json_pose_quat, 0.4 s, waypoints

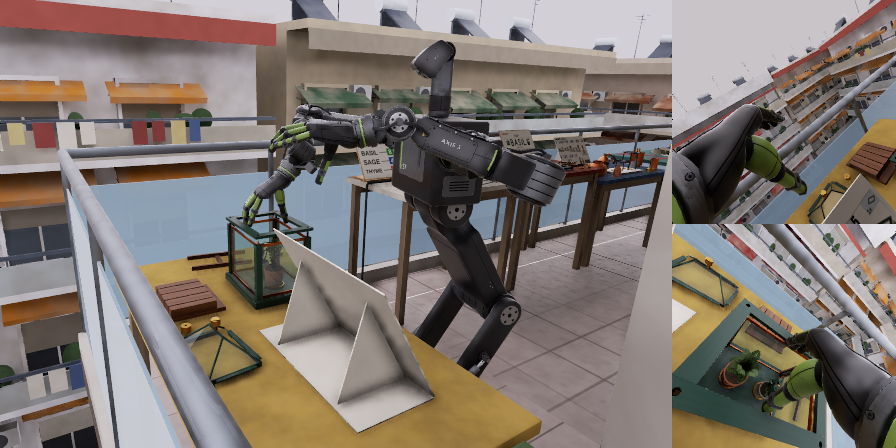R 536 -16 213, 3 -2 -100, 98 20 2, 96, tips 16 -7 125, 21 106 124, 4 106 125, -12 107 121, -29 104 102. L 535 332 441, 54 -31 -78, -78 16 -60, 96, tips 15 12 123, 21 -106 124, 4 -106 125, -13 -107 122, -28 -104 102. Base. Camera 765 1294 609, -30 -91 -29, -95 31 3
{"right": {"position": [0.536, -0.016, 0.213], "rotation": [0.016, 0.633, 0.774, 0.001], "gripper": 0.096, "thumb": [0.016, -0.007, 0.125], "index": [0.021, 0.106, 0.124], "middle": [0.004, 0.106, 0.125], "ring": [-0.012, 0.107, 0.121], "little": [-0.029, 0.104, 0.102]}, "left": {"position": [0.535, 0.332, 0.441], "rotation": [0.127, -0.574, 0.750, -0.303], "gripper": 0.096, "thumb": [0.015, 0.012, 0.123], "index": [0.021, -0.106, 0.124], "middle": [0.004, -0.106, 0.125], "ring": [-0.013, -0.107, 0.122], "little": [-0.028, -0.104, 0.102]}, "base": [0.000, 0.000, 0.000]}

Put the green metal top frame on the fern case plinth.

{"right": {"position": [0.536, -0.016, 0.211], "rotation": [0.027, 0.636, 0.771, -0.004], "thumb": [0.017, -0.024, 0.118], "index": [0.021, 0.106, 0.125], "middle": [0.003, 0.123, 0.120], "little": [-0.028, 0.104, 0.102]}, "left": {"rotation": [0.127, -0.576, 0.748, -0.303]}}
